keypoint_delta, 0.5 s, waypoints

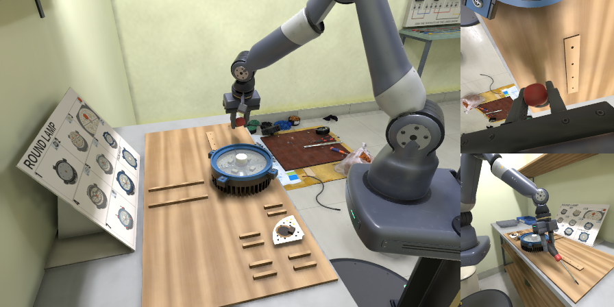R 19 453 927, -8 96 28, -97 0 -26, 32. Camera 545, -1 52 85, 100 2 0

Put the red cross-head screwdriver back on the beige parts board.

R499536504505510456516510458
